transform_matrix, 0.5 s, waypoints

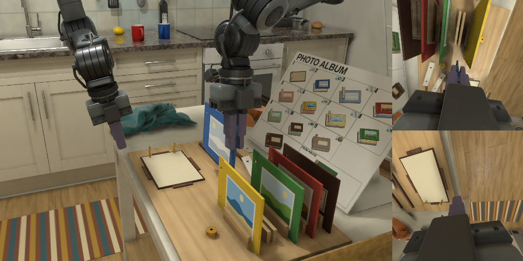R 308 -39 907, -7 20 -98, 33 -92 -21, 0. L 448 221 970, 16 0 -99, 33 -94 5, 9. Base. Camera 1111 114 1283, -92 4 -40, 4 100 1
right matrix: 0.943 0.326 -0.065 0.308 0.332 -0.923 0.196 -0.039 0.004 -0.207 -0.978 0.907; gripper: 0.000
left matrix: 0.930 0.331 0.159 0.448 0.335 -0.942 0.003 0.221 0.151 0.050 -0.987 0.970; gripper: 0.009
base: 0.000 0.000 0.000

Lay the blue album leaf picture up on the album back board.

right matrix: 0.943 0.325 -0.064 0.308 0.332 -0.923 0.196 -0.039 0.004 -0.206 -0.979 0.907
left matrix: 0.918 0.240 0.315 0.403 0.349 -0.866 -0.358 0.184 0.187 0.438 -0.879 0.962; gripper: 0.000
